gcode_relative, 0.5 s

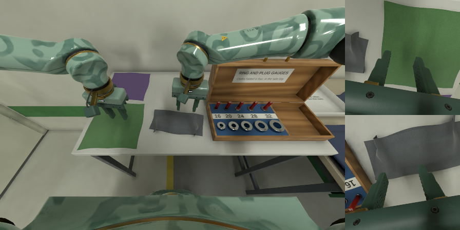R 436 -54 128, -1 1 -100, 11 99 1, 50. L 397 202 128, 0 1 -100, 12 99 0, 38. Base. Head 0 54. Camera 149 0 479, 58 0 -81, 0 -100 0

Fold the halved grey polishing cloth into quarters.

T1 G91 G1 X4.6 Y15.9 Z-34.4 A0.0 B0.0 C-0.5 S50.5
